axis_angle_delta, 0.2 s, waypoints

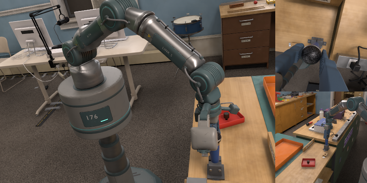R 598 413 159, 0 1 -100, 87 -50 -1, 51. Camera 1228 185 751, -88 3 -47, 14 97 -19

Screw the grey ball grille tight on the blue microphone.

position: -0.5 -0.3 -0.2; rotation: -0.06 0.03 -1.00 10.7; gripper: 4.1
